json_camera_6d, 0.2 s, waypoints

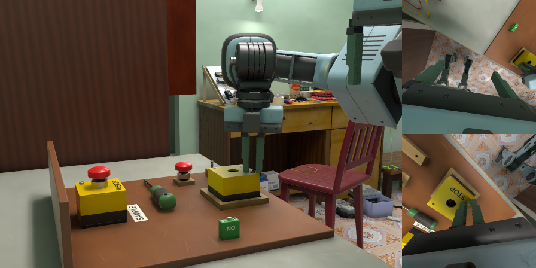R 104 65 859, 1 98 19, 98 3 -21, 14. L 267 -77 596, 1 98 19, -61 -14 78, 110. Base. Camera 312, -1 -98 -19
{"right": {"position": [0.104, 0.065, 0.859], "rotation": [0.215, -0.185, 0.959, 0.976, 0.035, -0.213], "gripper": 0.014}, "left": {"position": [0.267, -0.077, 0.596], "rotation": [-0.793, 0.120, -0.598, -0.610, -0.144, 0.780], "gripper": 0.110}, "base": [0.000, 0.000, 0.000]}

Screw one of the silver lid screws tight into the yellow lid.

{"right": {"position": [0.104, 0.065, 0.859], "rotation": [0.215, -0.185, 0.959, 0.976, 0.035, -0.213], "gripper": 0.000}, "left": {"position": [0.267, -0.077, 0.596], "rotation": [-0.793, 0.120, -0.598, -0.610, -0.144, 0.780], "gripper": 0.110}, "base": [0.000, 0.000, 0.000]}
